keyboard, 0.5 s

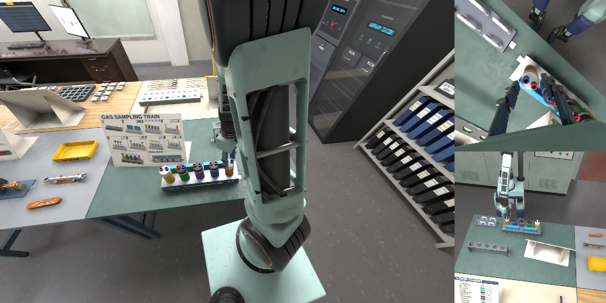R 9 578 399, 1 100 0, -47 1 -88, 57. Base. Head -16 52. Camera 753, 0 79 62, 100 0 0

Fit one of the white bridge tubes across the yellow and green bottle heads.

> d44 r31 w7 q8 x20
